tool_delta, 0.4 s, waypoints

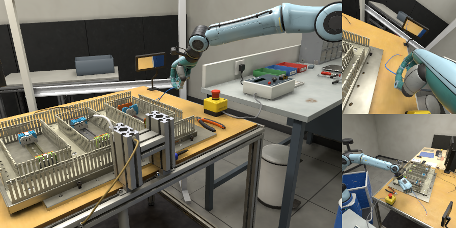R 15 340 1178, -14 99 -2, -36 -3 93, 0, tips 21 48 129, 24 62 130, 8 54 75, -12 51 67, -26 50 61. Camera 436, -1 36 93, 100 3 0

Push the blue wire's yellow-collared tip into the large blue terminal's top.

R586480472495520524500t500509495i501491495m500499501r500500500l500500500
